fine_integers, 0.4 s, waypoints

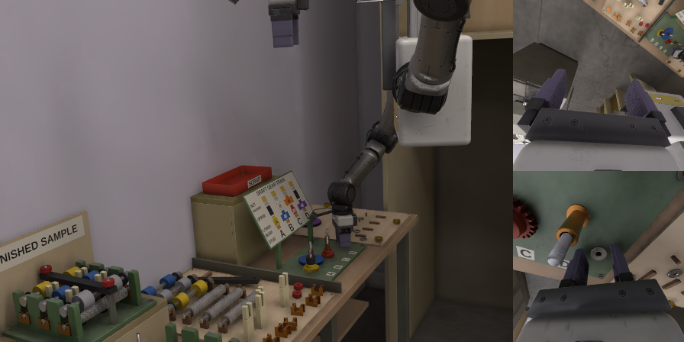R 259 -253 23, 0 0 -100, 26 -97 0, 38. L 327 461 729, 0 0 -100, 0 -100 0, 94. Base. Camera 173 1678 756, 18 -95 -23, -98 -17 -7
25930,-25308,2320,-31107,-4106,-17,3812,32713,46130,72926,31408,5,-5,9400,0,0,0

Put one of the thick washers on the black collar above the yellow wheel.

26024,-25250,1747,-31118,-4110,-21,12,32713,46126,72927,31404,10,-6,9400,-2,3,-1
